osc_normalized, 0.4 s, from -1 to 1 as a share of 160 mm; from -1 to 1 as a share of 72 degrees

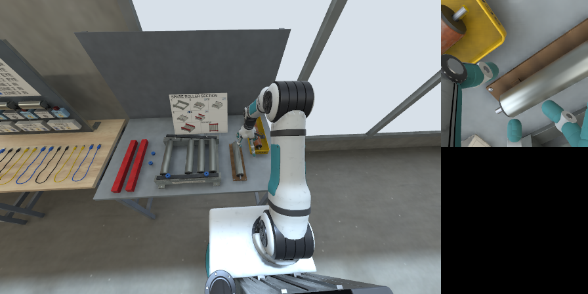R 620 -18 118, 0 -1 -100, 1 100 -1, 66, tips 0 -41 147, 113 -37 129, 24 33 147, -24 33 147, -111 -36 131. Base. Camera 17 183 886, 60 -3 -80, -6 -100 0

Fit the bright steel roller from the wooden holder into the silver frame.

[-0.335, 0.260, -0.011, 0.004, 0.002, 0.006, 0.16, 0.000, 0.000, 0.000, 0.000, 0.000, 0.000, 0.000, 0.000, 0.000, 0.000, 0.000, 0.000, -0.002, 0.002, -0.006, 0.000, 0.000, 0.000]
